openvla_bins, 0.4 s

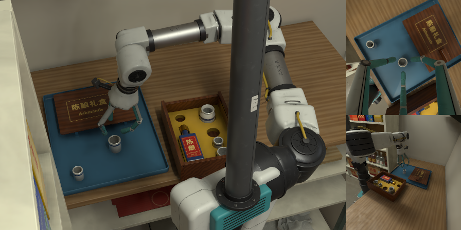R -178 36 1495, -27 55 79, 66 -49 57, 49, tips 0 -31 200, 27 16 199, -27 15 199. Base. Camera 1223, 0 -69 -73

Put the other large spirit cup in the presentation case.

128 128 129 129 128 128 72 128 128 128 128 128 128 128 128 128 128 128 128
